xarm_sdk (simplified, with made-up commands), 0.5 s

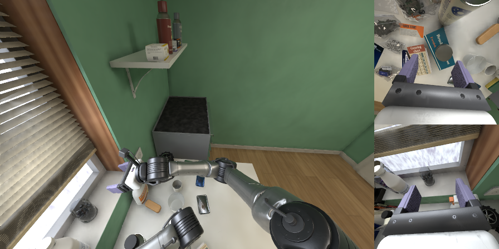R 567 -154 355, 80 47 -36, 51 -86 0, 77. L 298 -131 196, 20 20 -96, 70 -71 0, 74. Base. Camera 206 -74 808, 42 -68 -60, -85 -53 0
right.set_servo_cartesian([567.1, -154.2, 354.6, -179.4, -68.7, 29.8])
right.set_gripper_position(695)
left.set_servo_cartesian([297.7, -130.7, 195.6, -179.9, -16.2, 44.7])
left.set_gripper_position(670)
base.move(0.0, 0.0, 0.0)

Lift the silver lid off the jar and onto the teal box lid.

right.set_servo_cartesian([567.0, -154.3, 354.4, -179.1, -68.7, 29.5])
left.set_servo_cartesian([296.0, -130.0, 198.9, -179.8, -16.3, 44.7])
